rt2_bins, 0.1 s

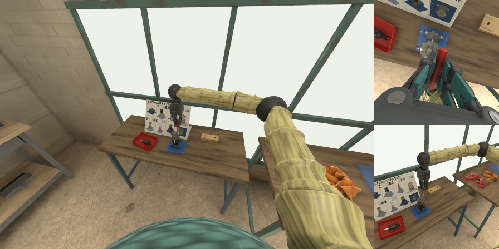R 809 -11 273, 0 0 -100, -34 -94 0, 14. Camera 135 -9 824, 76 -8 -64, -10 -99 0

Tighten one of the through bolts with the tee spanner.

0 128 128 128 128 128 168 255
